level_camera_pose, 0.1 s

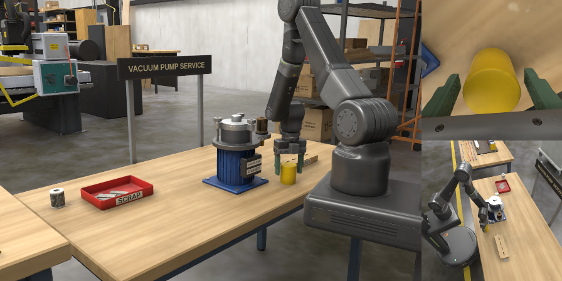R 291 468 1361, 0 100 0, 97 0 24, 78. Base. Camera 514, 0 25 97, 100 0 0
R573617590500600500597500524078 B500500500

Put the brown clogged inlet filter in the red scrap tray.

R573616590500600500597500524078
